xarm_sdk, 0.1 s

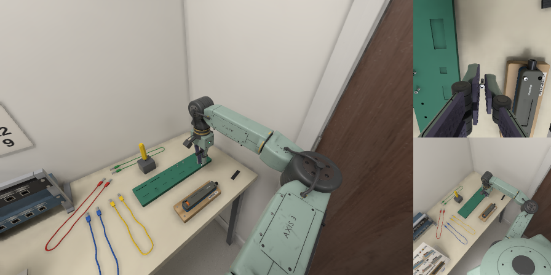R 717 -158 109, 1 -1 -100, -90 -43 -1, 5. Base. Camera 240 -26 567, 79 -25 -57, -30 -95 0
arm.set_servo_cartesian([716.8, -158.1, 109.0, -179.5, -0.6, -64.7])
arm.set_gripper_position(39)
base.move(0.0, 0.0, 0.0)

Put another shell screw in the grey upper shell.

arm.set_servo_cartesian([664.9, -173.2, 113.0, -180.1, 0.0, -65.5])
arm.set_gripper_position(0)
